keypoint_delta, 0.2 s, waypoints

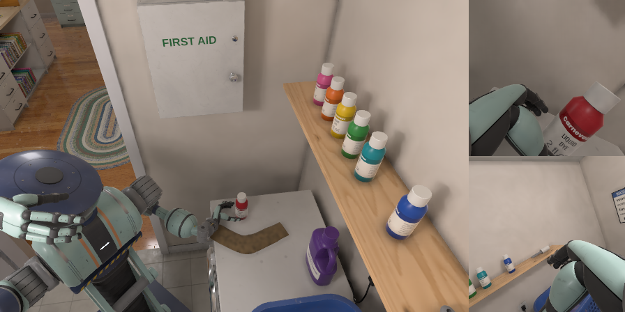R -336 517 381, 74 48 47, 63 -25 -74, 96, tips 15 -12 123, 21 106 124, 4 106 125, -13 107 122. L -3 1262 914, 89 35 31, 33 0 -94, 82, tips 15 2 124, 21 -94 126, 4 -97 125, -13 -97 122. Camera 2161, 0 70 72, 100 0 0

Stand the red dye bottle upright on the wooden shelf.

R500500500499500499499500499 L519508508499499504502500495t500497500i500499499m500502500r500503500
